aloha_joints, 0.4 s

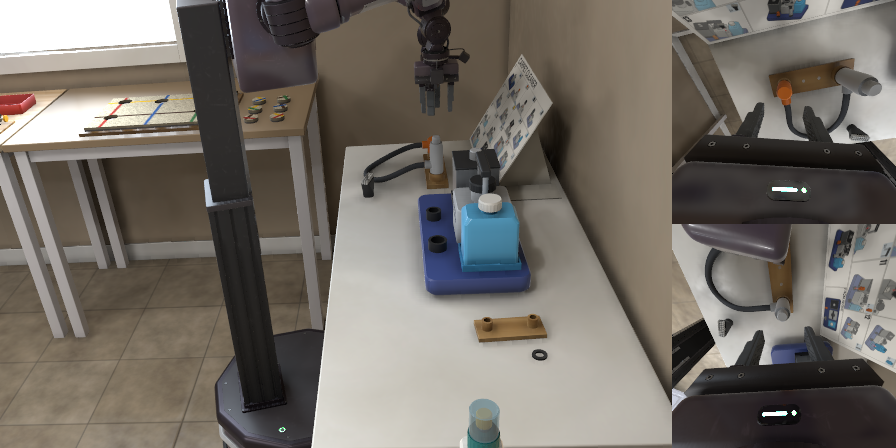R joints 100 -5 -115 78 -66 15 99, 465 74 224, 0 -1 -100, 97 -26 0, 58. L joints 88 40 -108 90 -70 -2 109, 502 211 173, 0 0 -100, -51 -86 0, 56. Torso joints 870. Base. Camera -93 -1606 872, 13 86 -49, 98 -20 -8
[1.537, 0.701, -1.894, 1.570, -1.223, -0.027, 1.903, 0.51, 1.747, -0.091, -2.016, 1.362, -1.156, 0.259, 1.728, 0.52, 0.870, 0.000, 0.000, 0.000]

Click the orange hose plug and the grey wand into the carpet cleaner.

[1.425, 0.669, -1.917, 1.482, -1.115, -0.073, 1.850, 0.51, 1.667, -0.119, -2.059, 1.305, -1.112, 0.213, 1.710, 0.52, 0.870, 0.000, 0.000, 0.000]
